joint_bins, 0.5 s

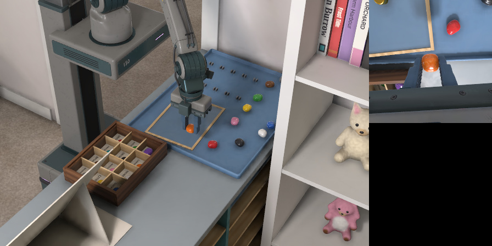R joints 20 42 -12 90 11 49 52, 564 -262 92, 0 0 -100, 100 5 0, 27. Torso joints 492. Base. Camera 1302 -1418 1291, -42 63 -65, 84 55 0

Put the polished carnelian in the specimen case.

170 135 126 117 131 133 89 56 128 128 128 128
